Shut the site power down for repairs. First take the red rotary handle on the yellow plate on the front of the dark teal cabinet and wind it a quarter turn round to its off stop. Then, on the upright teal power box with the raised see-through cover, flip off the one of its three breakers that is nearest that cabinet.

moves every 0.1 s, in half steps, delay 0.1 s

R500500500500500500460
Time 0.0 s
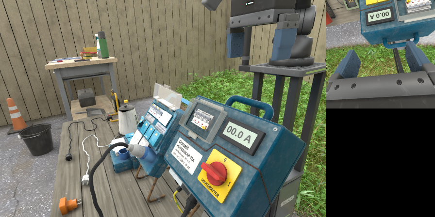C519 R546511346500600500457500590094

R497504500502504499460
R493508497503508498460
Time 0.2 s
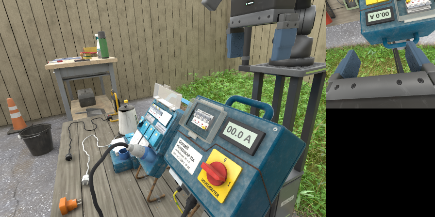C519 R545511346500600500458500591094

R489514495508514497500
R483522493509522496460
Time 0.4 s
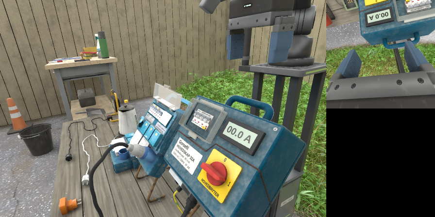C519 R545512346501600502461499592085

R477528492511528495465
R477530492514532492500
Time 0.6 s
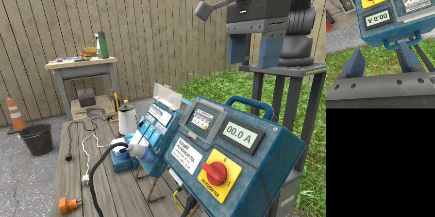C519 R542516345504600507472495596063

R476532490514534492500
R473532490513532493500
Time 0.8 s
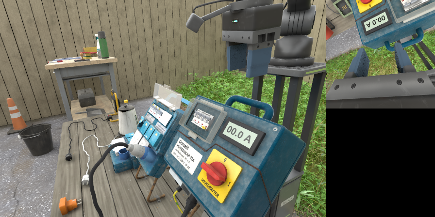C519 R540518344507599510481491598049

R475532489514532495500
R476530490515532494500
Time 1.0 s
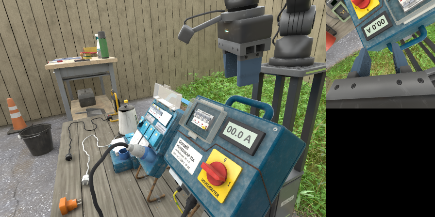C519 R536523343512598515496485599046

R476530490514532492500
R476532490514532492500
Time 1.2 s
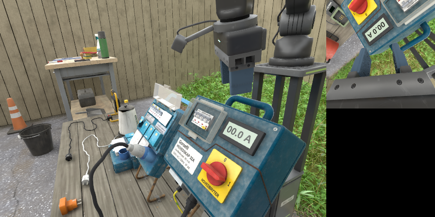C519 R534526342517597519508480598046

R476532490514532492500
R475530489513532493500
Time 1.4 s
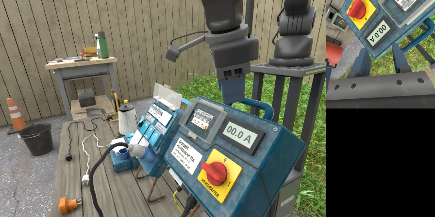C519 R531529341522595522519474595046

R476532488514534495500
R477532489515534494500
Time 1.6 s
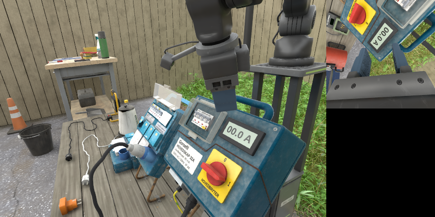C519 R528533339527593523530469590046

R477534489514532492500
R477534489513532493500
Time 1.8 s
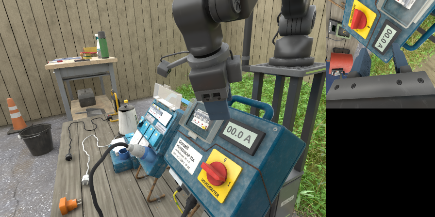C519 R527535339531592525538464585046

R477536489513532493500
R477536489514532492500
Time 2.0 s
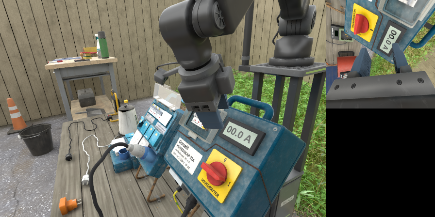C519 R524540337538589525549458576046

R477538489514532492500
R479540488513532493500
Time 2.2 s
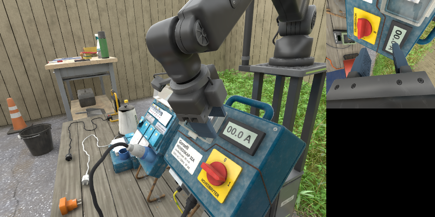C519 R521544336544586525556452568046

R482544489513532493500
R481546491515532494500
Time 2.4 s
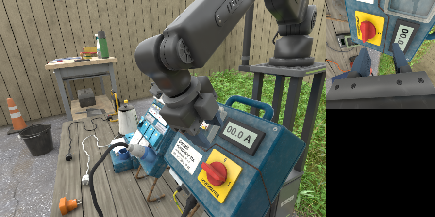C519 R519549335549584523562447558046

R484552492515532494500
R489558491513530493500
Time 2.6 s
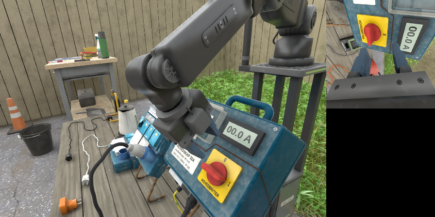C519 R517553334553582523566444549046

R495556496509524496500
R500548500505516496500
